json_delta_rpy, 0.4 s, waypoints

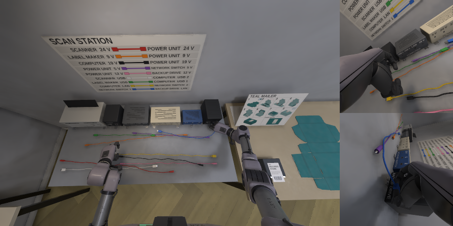R 507 -367 36, 68 3 -73, 10 99 13, 4, tips 15 33 108, 22 58 109, 5 46 62, -12 43 56, -28 41 51. L 290 334 167, 10 2 -99, -97 -20 -10, 13, tips 16 -27 109, 23 -66 109, 5 -44 75, -11 -40 66, -27 -37 59. Base. Head 0 66. Camera 218 0 934, 41 0 -91, 0 -100 0

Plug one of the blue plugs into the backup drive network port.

{"right": {"position": {"x": 20.1, "y": -1.0, "z": 6.9}, "rotation": {"roll": 0.1, "pitch": -5.6, "yaw": -0.1}, "grip": 0.00, "thumb": {"thumb_x": 4.6, "thumb_y": 22.7, "thumb_z": -12.2}, "index": {"index_x": -2.0, "index_y": -21.3, "index_z": -16.1}, "middle": {"middle_x": 0.0, "middle_y": 0.0, "middle_z": 0.1}, "ring": {"ring_x": 0.0, "ring_y": 0.6, "ring_z": -0.6}, "little": {"little_x": 0.2, "little_y": 0.0, "little_z": -0.5}}, "left": {"position": {"x": 2.4, "y": -0.2, "z": 0.9}, "rotation": {"roll": 0.0, "pitch": -0.1, "yaw": 0.0}, "thumb": {"thumb_x": 0.0, "thumb_y": 0.1, "thumb_z": 0.0}, "index": {"index_x": 0.0, "index_y": -0.7, "index_z": 0.3}, "middle": {"middle_x": 0.0, "middle_y": -0.3, "middle_z": -0.6}, "ring": {"ring_x": 0.0, "ring_y": 0.7, "ring_z": -0.5}, "little": {"little_x": 0.0, "little_y": 0.0, "little_z": -0.1}}, "base": {"forward": 0.0, "left": 0.2, "turn_left": 0.0}}
